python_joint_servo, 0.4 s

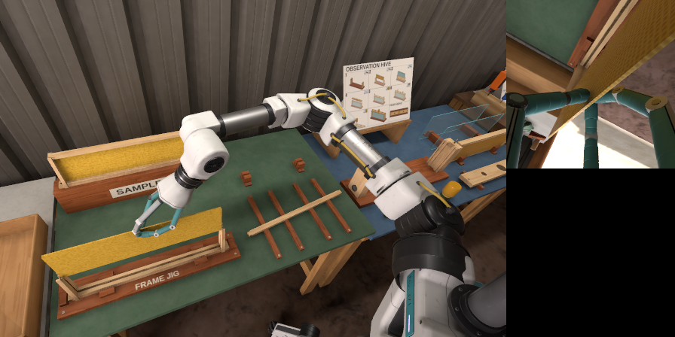R joints 106 36 -95 91 -87 55 100, 671 32 251, 43 44 -79, -72 69 0, 0, tips 0 -7 199, 3 3 199, -4 3 199. Torso joints 312. Base. Camera 319 279 901, 21 -66 -73, -92 -39 9
arm.servo_j([1.856, 0.627, -1.657, 1.582, -1.512, 0.955, 1.750])
arm.gripper.move(0.000)
arm.move_thumb(0.000, -0.007, 0.199)
arm.move_index(0.003, 0.003, 0.199)
arm.move_middle(-0.004, 0.003, 0.199)
torso.move(0.312)
base.move(0.000, 0.000, 0.000)

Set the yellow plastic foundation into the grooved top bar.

arm.servo_j([1.844, 0.629, -1.675, 1.589, -1.525, 0.929, 1.756])
arm.gripper.move(0.028)
arm.move_thumb(0.000, 0.013, 0.191)
arm.move_index(-0.022, -0.013, 0.186)
arm.move_middle(0.020, -0.012, 0.187)
